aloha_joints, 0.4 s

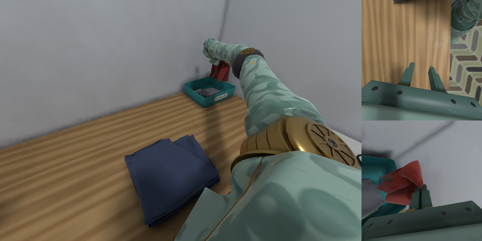R joints 124 65 -128 34 -150 66 -19, 474 -891 1038, 1 -91 -42, -19 -41 89, 4. L joints 108 52 -71 103 -115 127 -113, 486 224 1033, -6 -25 -97, -82 56 -9, 36. Torso joints 221. Base. Head -52 42. Camera 170 -66 1261, 46 -58 -67, -79 -62 0
[1.886, 0.911, -1.236, 1.803, -2.013, 2.217, -1.978, 0.33, 2.161, 1.141, -2.239, 0.594, -2.612, 1.158, -0.340, 0.03, 0.221, 0.000, 0.000, 0.000, -0.906, 0.734]

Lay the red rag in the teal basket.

[1.886, 0.912, -1.236, 1.804, -2.012, 2.217, -1.978, 0.33, 2.094, 1.196, -2.222, 0.623, -2.621, 1.018, -0.253, 0.05, 0.221, 0.000, 0.000, 0.000, -0.906, 0.734]
